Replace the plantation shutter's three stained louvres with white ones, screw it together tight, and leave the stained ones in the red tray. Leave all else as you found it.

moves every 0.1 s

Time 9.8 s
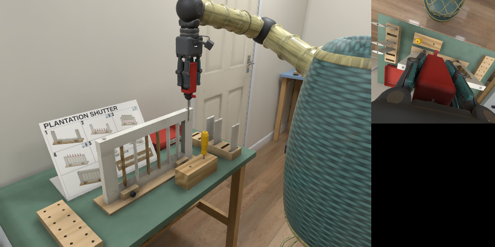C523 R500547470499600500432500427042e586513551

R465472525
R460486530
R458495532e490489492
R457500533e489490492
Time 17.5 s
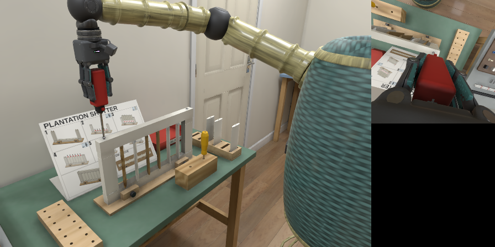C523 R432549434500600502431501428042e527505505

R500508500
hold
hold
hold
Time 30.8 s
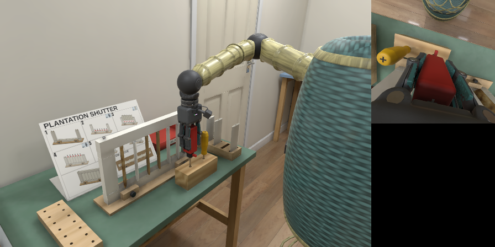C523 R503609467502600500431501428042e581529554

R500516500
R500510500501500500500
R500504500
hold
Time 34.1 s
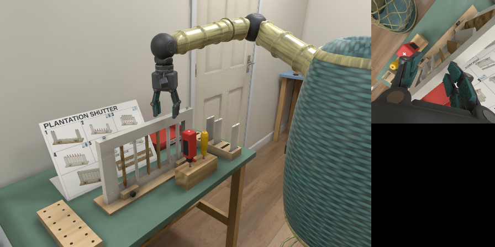C523 R479579469501600500405501530060e572509544

R481501501501519501497
R481501501501518501500
R480501502500518501500
R482501501500517500500
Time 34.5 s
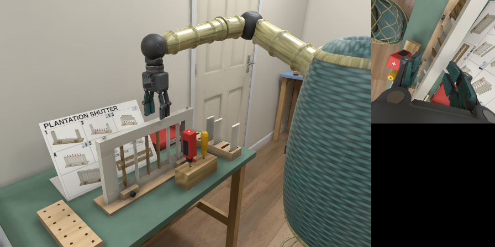C523 R471579470500600500417500556057e567507541

R486501501500514500500e490501495
R490500501501510501500
R495500500
R498500500500501501500
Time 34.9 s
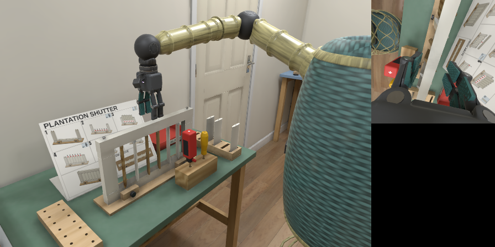C523 R466579471500600501427499568057e563506539

R500500500
hold
hold
hold
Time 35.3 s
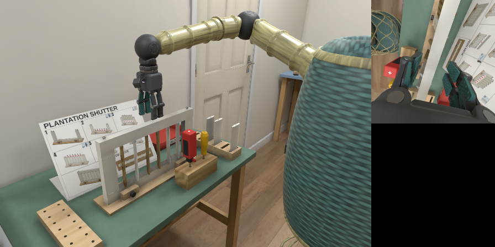C523 R466579471499600500427499568057e564507539

R500510498
R501520498500500499500
R501524499
R500523499
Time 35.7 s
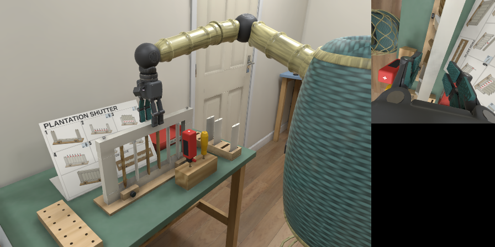C523 R466588471500600500427500568057e562509539

R501520498
R501516499
R500508500
R500502500
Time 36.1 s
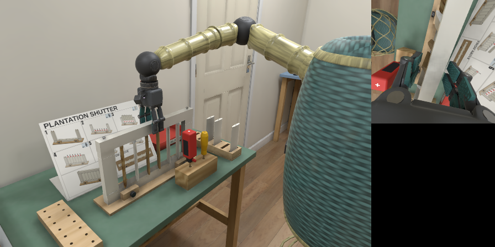C523 R466593470500600500427500568057e561512540

hold
R500500499500500500460
R500500500500500500460
R500500500500500500460
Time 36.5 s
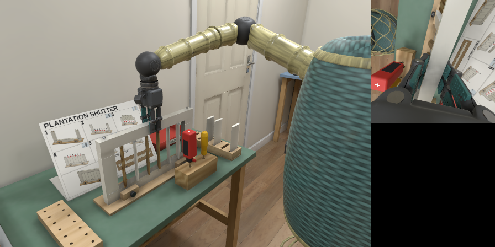C523 R466593470500600500427500568028e561512540

R500499500500500500471
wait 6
R501499499
hold
hold
R501493499
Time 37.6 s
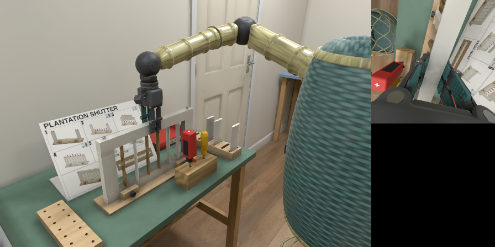C523 R466593470500600500427500568028e561512540

R501487499
R501484499
R501483499
R501476499
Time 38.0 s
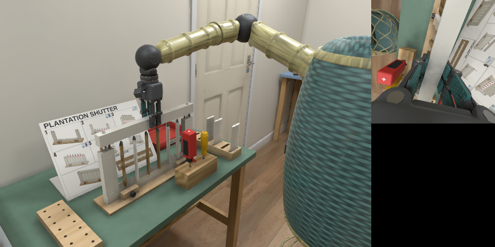C523 R467586470500600500427500568028e562509539

R499469499500501500500e504489498
R495465493500503500500e498487493
R490467487500507500500
R483479480500512500500
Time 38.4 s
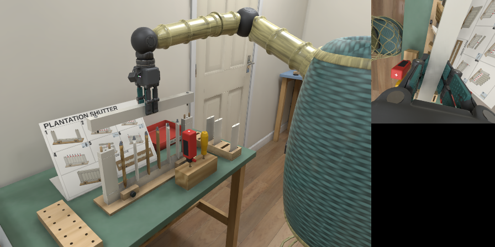C523 R464573467500600500433500574028e562503536

R479491473500516500500
R477498471501518500500
R476499470500518500500
R476499469500518501500
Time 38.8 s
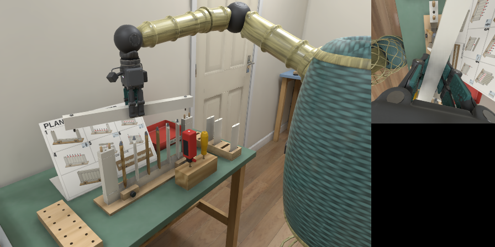C523 R453572454501600500456500590028e550499526

R476499470500518501500
R476499470500518501500
R476499470500518501500
R476499470500518501500e476498472
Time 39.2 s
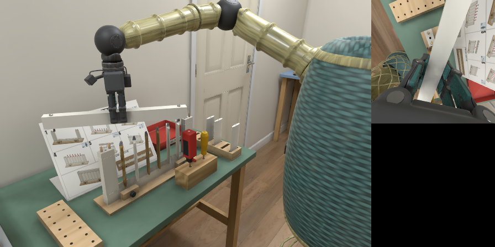C523 R442572441500600500483500599028e538496514

R476499470500518500500
R477499470500518500500
R477499469500518501500
R477499469500518501500
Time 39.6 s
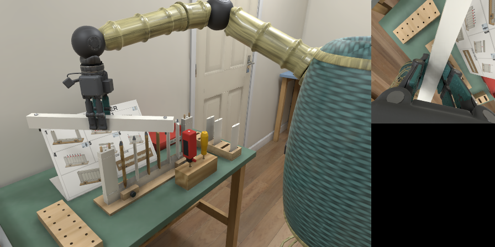C523 R432572428501600500512500599028e528495500

R477499470500518501500
R476499471500518501500
R476499471501517501500
R477499470501518501500
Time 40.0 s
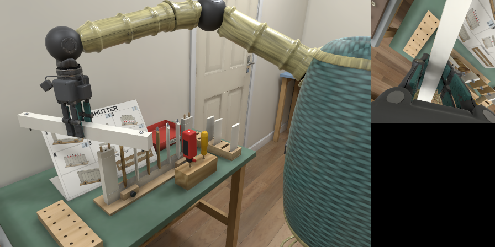C523 R421572415501600500539499592028e518495485

R477499470500518501500
R479502473500518501500
R481507476500518501500
R483516479500514501500
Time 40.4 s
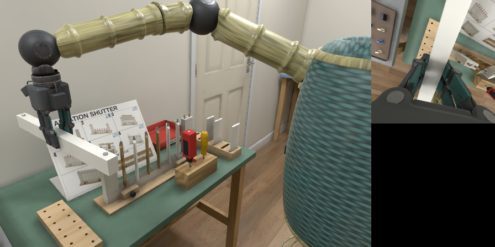C523 R411574404500600500563500578028e511498470

R485526481500510500500
R490539487500506500500
R495549494
R500554498
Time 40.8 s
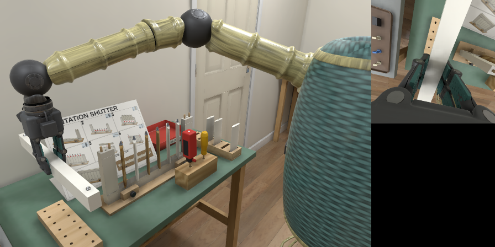C523 R407593399500600500569499572028e505507463

R501555500
R501554500
R501553501
R501553500
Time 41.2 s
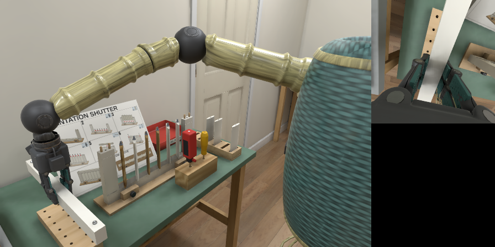C523 R407617399500600500569500573028e501520463

R501552500
R501545499
R501535500
R501523500
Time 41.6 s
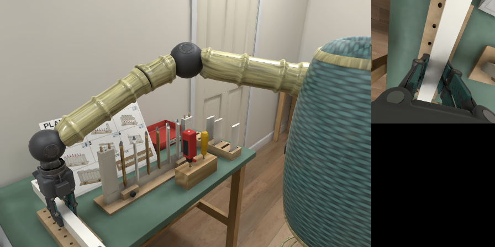C523 R407635399500600500569500573028e499532461

R501514501
R500510500
R500508500
R501505500
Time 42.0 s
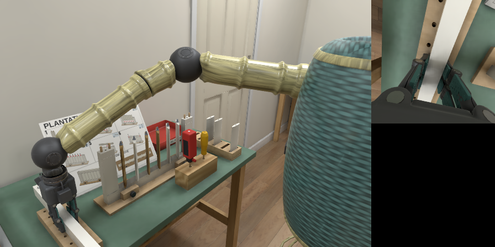C523 R407640399500600500569500573028e498535461

hold
hold
hold
R500501499500500500524
hold
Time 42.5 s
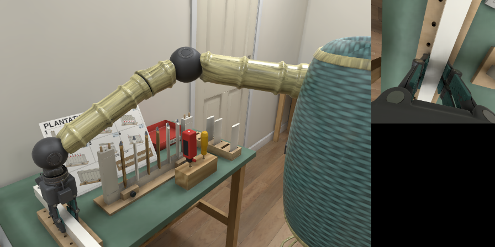C523 R407640399500600500569500573029e498535461

R500501500
hold
hold
hold
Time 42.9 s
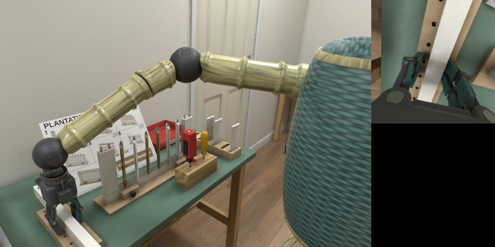C523 R407640399500600500569500573052e498535461

R500486500
R500471500
R500457500500501500497e504472501
R500451500500502500495
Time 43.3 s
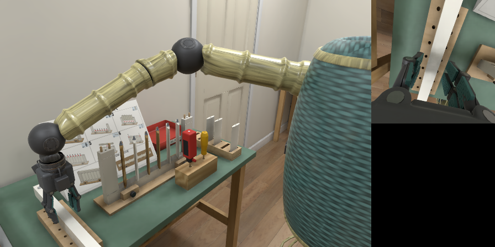C523 R407627399500600500569500572048e499528462

R500447500500502500500
R500447500500502500500
R500447500500503499497
R500447500500503499494
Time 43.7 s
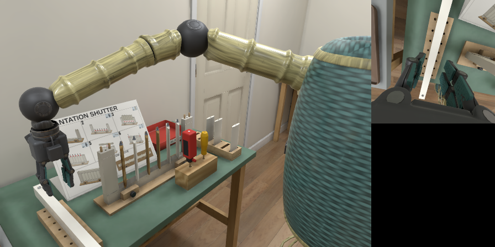C523 R407603399500600500572500569041e503515463

R502448502500502500500
R505450507500502500497
R514458517500503499500
R523468527500503499500
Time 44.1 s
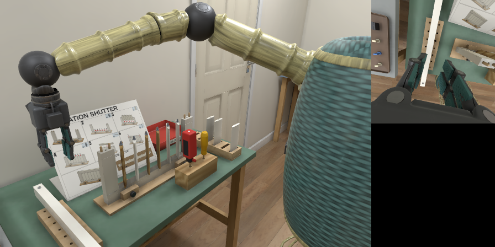C523 R412583404500600500575500567038e508503467

R529482536500503500497
R533494539500503500495
R535500540500502499500
R535501540500502499497
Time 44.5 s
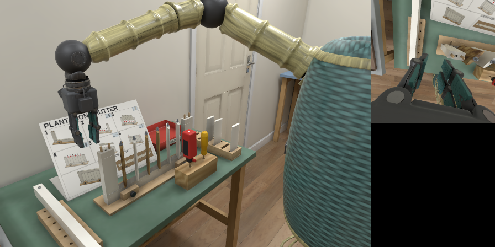C523 R427580420499600500577501564030e520493485

R535501540500502499500e529485537
R535501541500503499500
R533504538
R529508534500502499496
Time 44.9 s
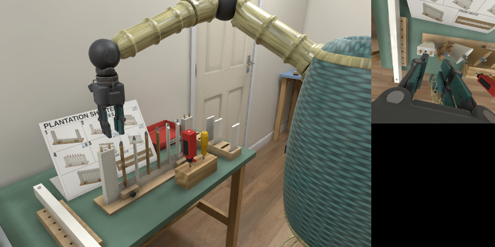C523 R442581437499600500579501561027e533487501

R518515522500502499500
R508519509
R502513501
hold
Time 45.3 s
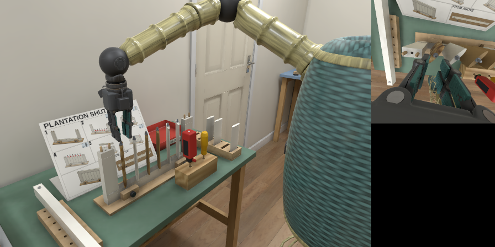C523 R445587441500600500580500560026e537489507

hold
hold
hold
hold
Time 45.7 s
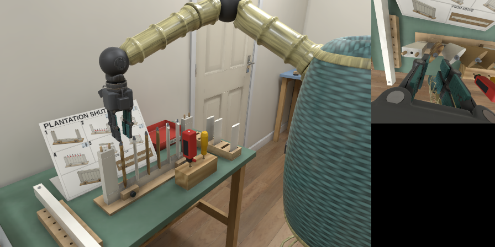C523 R445587441500600500580500560026e537489506

R500501500
R500501500
hold
hold
hold
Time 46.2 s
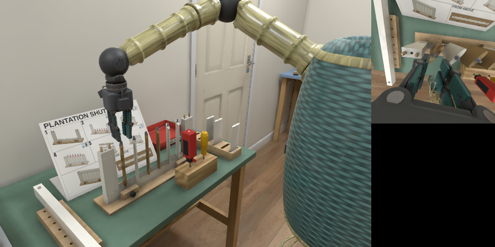C523 R445587441500600500580500560026e537489506

R500510500500501500500
R500519501
R500520501
R500514501
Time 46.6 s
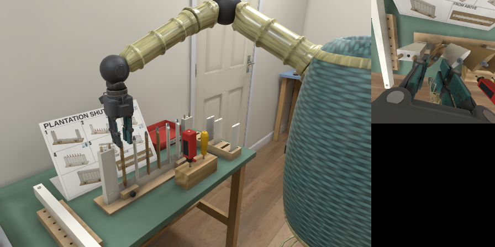C523 R445593442500600500581500559026e535491507

R501507500
hold
hold
R500500500500500500474
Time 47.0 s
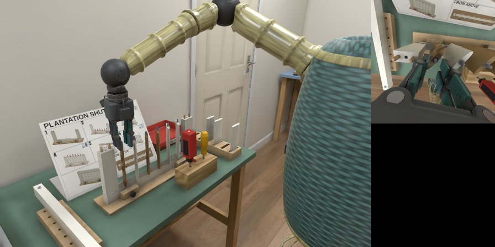C523 R445595442500600500581500559026e535492507

hold
hold
hold
hold
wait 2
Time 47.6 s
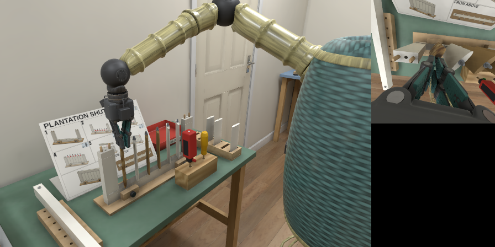C523 R445595442500600500581500559006e535492507

hold
R500492499
R500484500
R501476500
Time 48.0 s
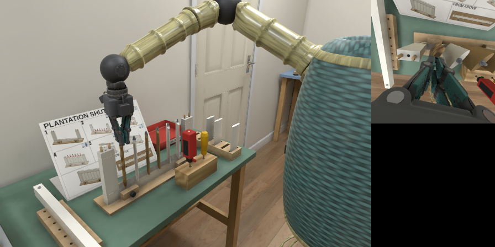C523 R445591442500600500581500559006e536491507

R504473502
R516478511
R530488520
R541494527
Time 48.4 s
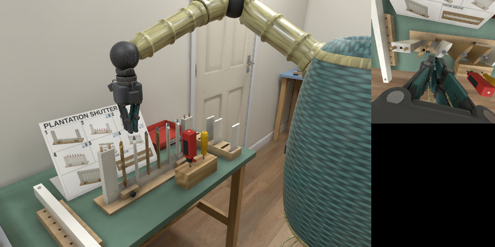C523 R454583447499600500581501559006e544485511

R546498530
R546500530
R546500529
R547500530
